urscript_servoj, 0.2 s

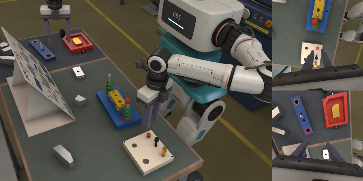R joints 116 54 -122 79 -73 83 129, 519 -400 978, 0 0 -100, -94 34 0, 78. L joints 106 57 -104 115 -82 85 -17, 410 248 958, 0 -1 -100, -96 -28 1, 31. Torso joints 364. Base. Camera 830 757 1634, -43 -64 -64, -85 52 7
servoj([2.0292, 0.9446, -2.1270, 1.3739, -1.2745, 1.4509, 2.2551]) # right
rq_move(99) # right
servoj([1.8548, 0.9946, -1.8189, 2.0054, -1.4257, 1.4882, -0.3013]) # left
rq_move(193) # left
set_torso([0.364])
set_base([0.000, 0.000, 0.0000])

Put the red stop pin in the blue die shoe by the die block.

servoj([1.7959, 0.9905, -1.8479, 2.0134, -1.4979, 1.4386, -0.2797]) # left
set_base([0.000, 0.000, -0.0002])
